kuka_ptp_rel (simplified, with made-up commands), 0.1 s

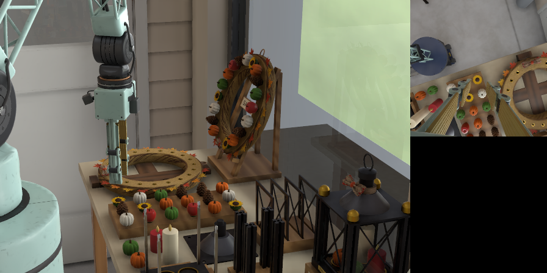R joints 33 47 121 -1 13 84, 567 -357 132, -1 0 -100, 90 -45 -1, 49. Torso joints 283. Base. Camera -1123 -53 858, 89 -29 -35, -31 -95 1

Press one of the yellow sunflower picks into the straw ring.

PTP_REL {A1 -0.18, A2 0.54, A3 0.29, A4 -0.25, A5 -1.23, A6 3.99}
